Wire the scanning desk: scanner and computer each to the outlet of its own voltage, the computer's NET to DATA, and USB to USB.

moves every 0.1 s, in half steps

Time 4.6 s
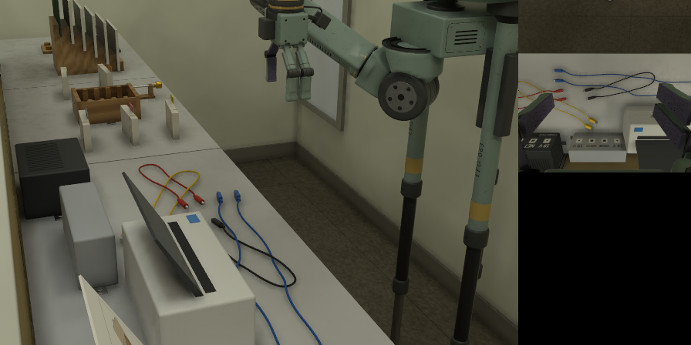C522 R512587566500600500534500406120e511557650

hold
R488516500500508500500
R472540499500522500460
R462556497500532500460
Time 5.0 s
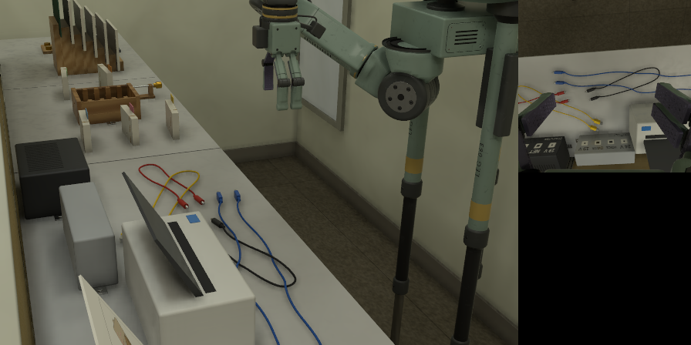C522 R509592565500600500524500403114e510559651

R459558497500536500460
R461556499500536500460
R461554499500534500460
R462552497499534502460
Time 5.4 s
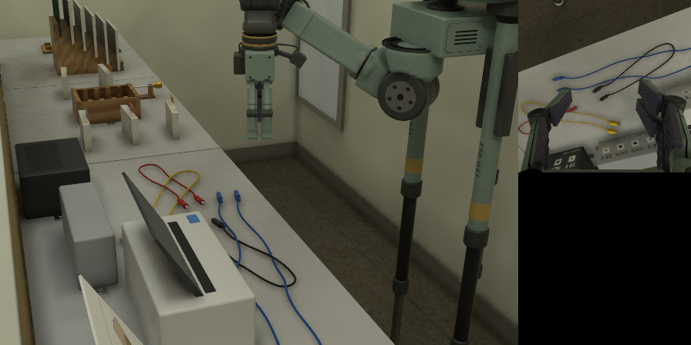C522 R500604565501600501498501400080e509561652

R462552497499534502460e486530503
R462552500499534502460e480540501
R461554499500536500460
R462550497500534500464
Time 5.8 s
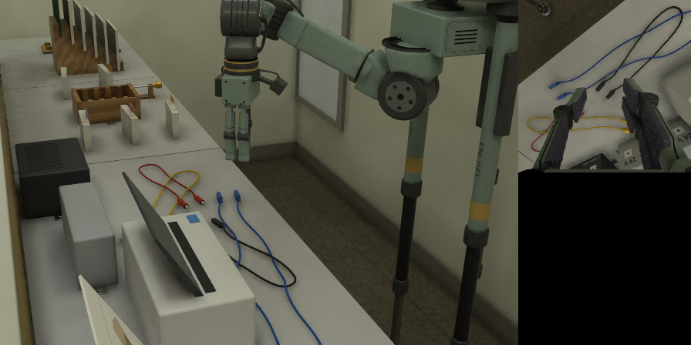C522 R492616564501600500472501404043e506568653

R462552497499536502500
R463552498499536502500
R463552498500534500500
R462552497500534500500
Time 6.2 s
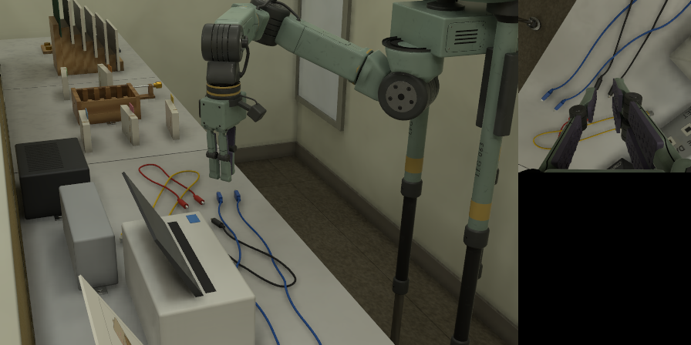C522 R483627564501600500448501415021e504571652

R463554498499536502500
R467554500499534502500
R468558498499534502500
R473558497500534500500
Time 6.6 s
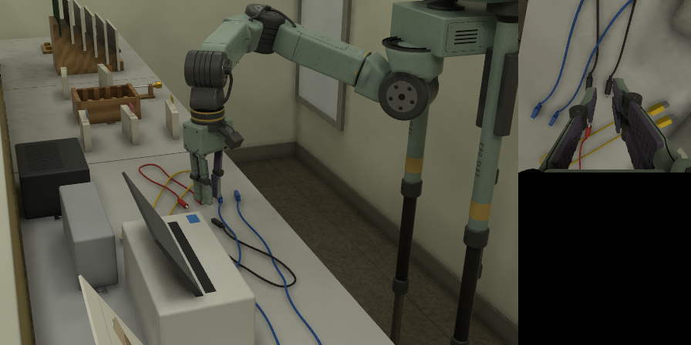C522 R477638564500600500430500429021e502575650

R479558499500532500500
R488544500499522502500
hold
R500502500
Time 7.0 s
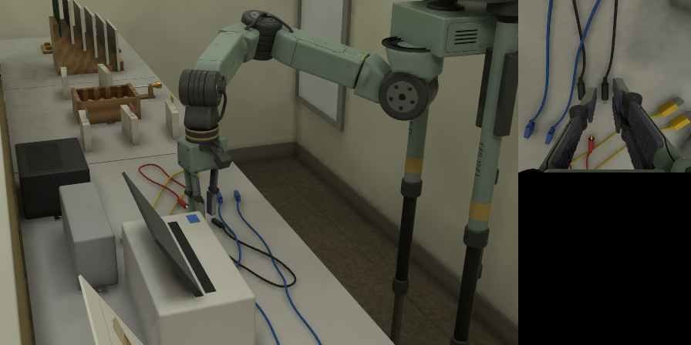C522 R474647563500600500419500441021e501579649

R500498500500500500500
hold
hold
R500516500
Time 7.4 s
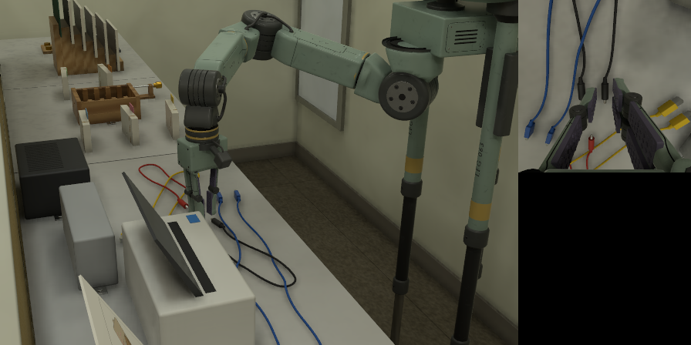C522 R474647563500600500419500441021e501579649

R500538500
R500546500
R499536497
R500524500
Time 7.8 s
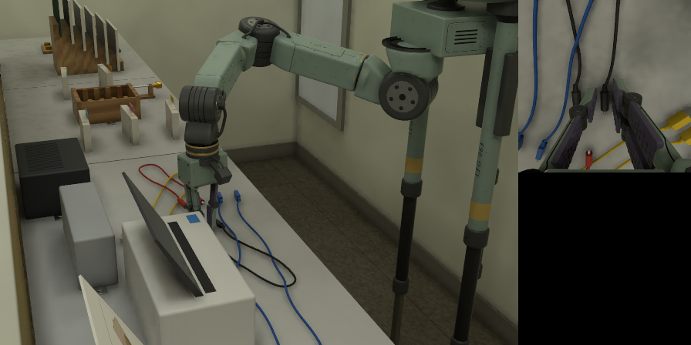C522 R474655563500600500419500441021e500582649

R500516500
R500508500
hold
R500502500500500500479
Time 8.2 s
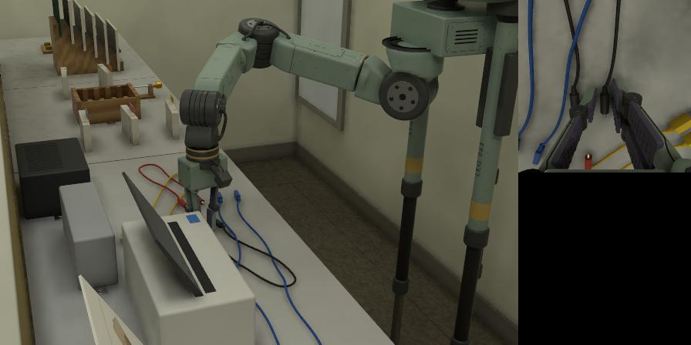C522 R474656563500600500419500441021e500583649

hold
hold
hold
hold
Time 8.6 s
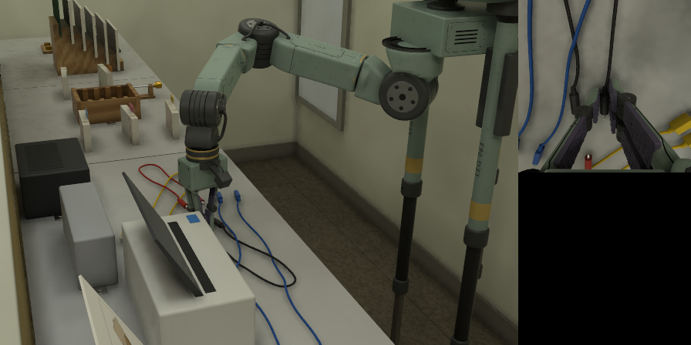C522 R474656563500600500419500441011e500583649

hold
hold
hold
hold
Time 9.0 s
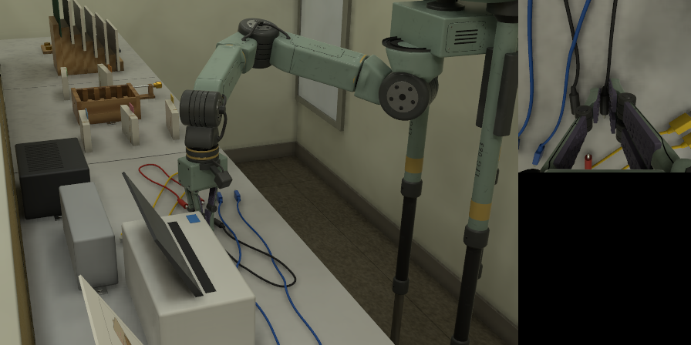C522 R474656563500600500419500441010e500583649

hold
R500484500
R500464500
R500444500
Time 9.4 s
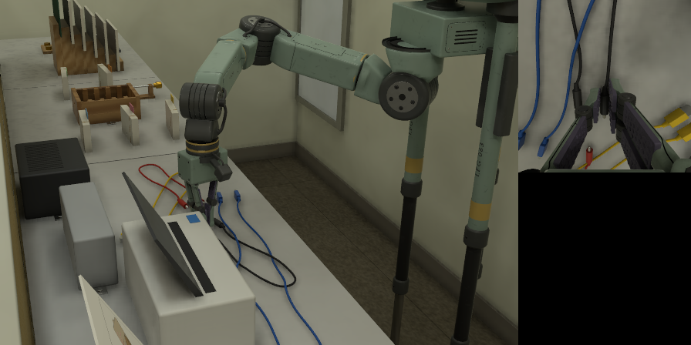C522 R474651563500600500419500441010e500582649

R501436498500498500500
R506440487500484500500
R513450475500470500500
R522462462500462500500
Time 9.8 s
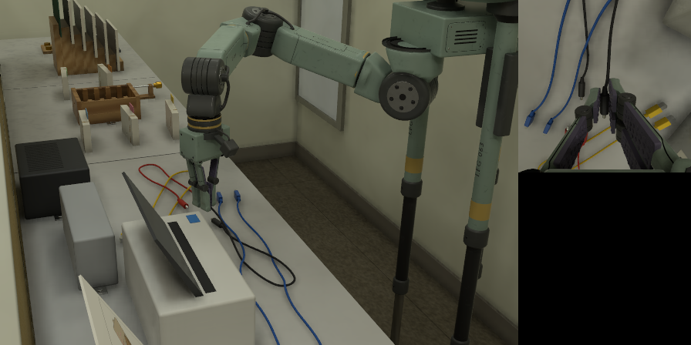C522 R476639560500600500429500430010e501576648

R529474452501462498500
R531482444501462498500
R534486439500460500500
R537492436499460502500
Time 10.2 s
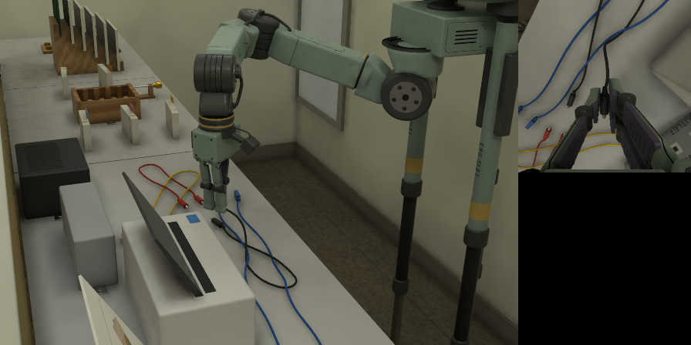C522 R483635548500600500452500412010e499576638

R538496434499462502500
R536498433500462500500
R536500433500462500500
R539502432500462500500
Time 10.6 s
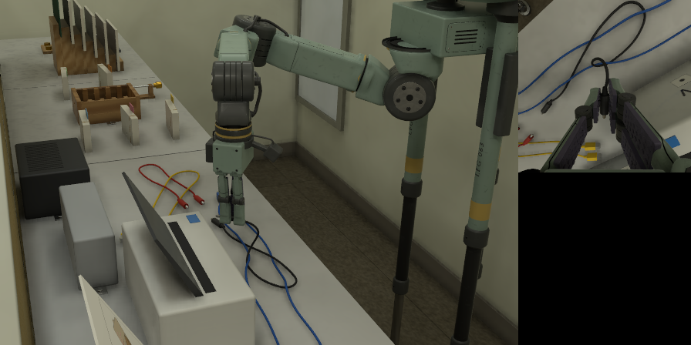C522 R491635533500600501479500402010e496577625

R536504433498462499500
R532506435498462499500
R529510436499462502500
R525516438499460502500
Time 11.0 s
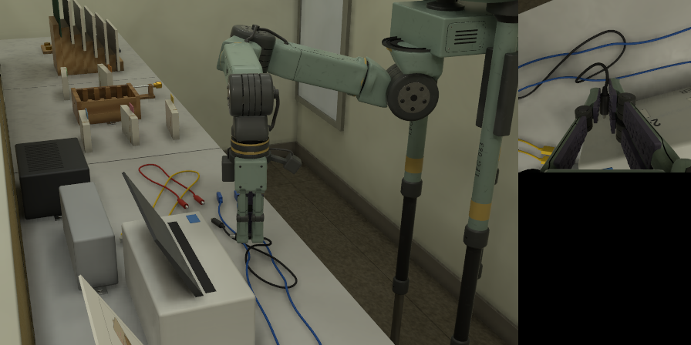C522 R498637519500600500508500400010e496579611

R518524445500462500500
R506532454498462499500
R494534461497464501500
R493522477499478502500
